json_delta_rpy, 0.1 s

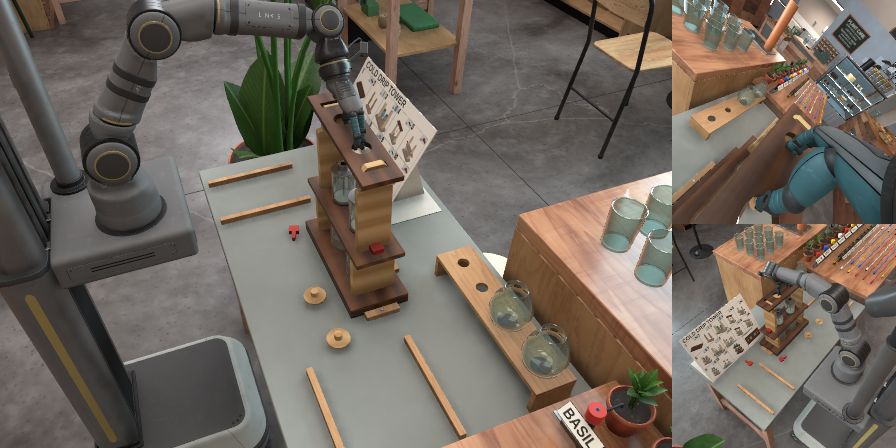R 527 -110 370, 4 6 -100, 0 -100 -6, 59, tips 13 6 105, 17 78 107, 4 77 105. Base. Camera 173 -1024 1011, 24 70 -67, 94 -34 -3

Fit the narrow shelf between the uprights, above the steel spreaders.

{"arm": {"position": {"x": -0.1, "y": -1.2, "z": -0.9}, "rotation": {"roll": -0.4, "pitch": 0.4, "yaw": 0.0}, "grip": 0.54}}
